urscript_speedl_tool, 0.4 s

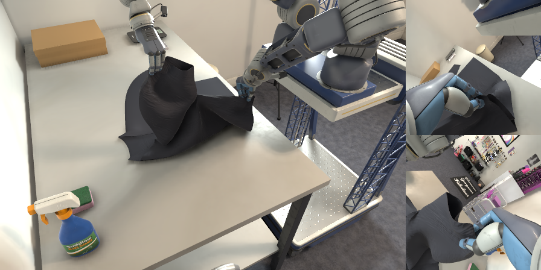R -127 405 725, 0 100 0, 49 0 -87, 0, tips 12 19 104, 16 30 100, 4 31 101, -10 39 103. L 157 589 855, 6 100 3, 37 1 -93, 0, tips 13 -29 103, 18 -39 104, 4 -37 104, -9 -34 99. Camera 743, 0 67 74, 100 1 0

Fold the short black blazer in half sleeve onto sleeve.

speedl(in_tool([0.001, -0.230, 0.055, -0.01, 0.00, 0.17]), a=5) # right
rq_move(255) # right
set_thumb([0.000, 0.000, 0.000]) # right
set_index([0.000, 0.000, 0.000]) # right
set_middle([0.000, 0.000, 0.000]) # right
set_ring([0.000, 0.000, 0.000]) # right
speedl(in_tool([-0.057, -0.108, -0.060, 0.00, -0.03, 0.03]), a=5) # left
rq_move(255) # left
set_thumb([0.000, 0.000, 0.000]) # left
set_index([0.000, 0.000, 0.000]) # left
set_middle([0.000, 0.000, 0.000]) # left
set_ring([0.000, 0.000, 0.000]) # left
